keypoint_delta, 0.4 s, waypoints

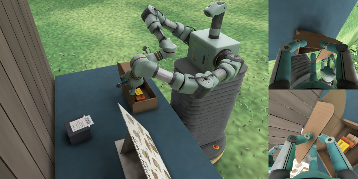R -22 620 1016, -89 43 -17, 41 90 13, 0, tips 0 -9 144, 5 4 146, -4 4 146. L -42 613 835, -23 82 52, -87 -42 28, 44, tips 0 30 146, 26 -15 146, -26 -15 146. Base. Camera 853, -2 61 79, 100 3 0

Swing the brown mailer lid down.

R491463497516537505522534508t500499500i501500500m499500500 L499500500497499501505503498i500500500m500500500 B500500500
